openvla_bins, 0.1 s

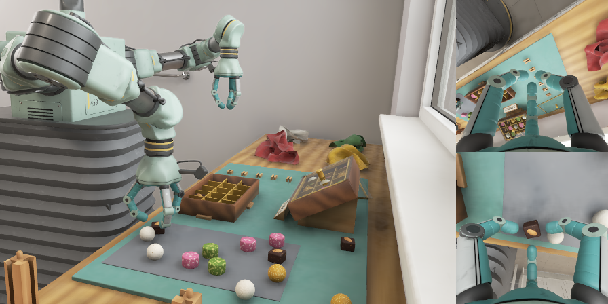R -149 149 894, -4 97 22, -56 16 -81, 47, tips 0 -32 133, 28 16 133, -27 15 133. L -2 -157 1381, -3 98 22, 31 -20 93, 15, tips 0 15 147, 14 -8 147, -13 -8 147. Base. Camera 384, 4 -97 -22

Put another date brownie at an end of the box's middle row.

128 130 129 128 128 128 83 128 130 128 126 127 128 129 128 128 128 128 128 128 128 128 27 128 128 128 128 128 128 128 128 128 128 128 128
